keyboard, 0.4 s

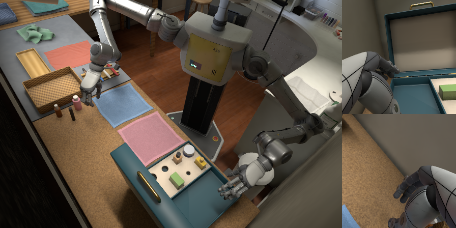R -273 862 787, 1 100 -1, -46 0 -89, 39, tips 14 24 134, 26 79 135, 7 78 135, -11 43 71. L 314 864 404, -60 80 2, 48 34 81, 104, tips 9 10 133, 25 -112 135, 6 -113 135, -11 -113 131. Base. Camera 1016, 8 76 65, 99 -11 0

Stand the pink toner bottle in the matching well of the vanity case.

R> a80 w47 e11
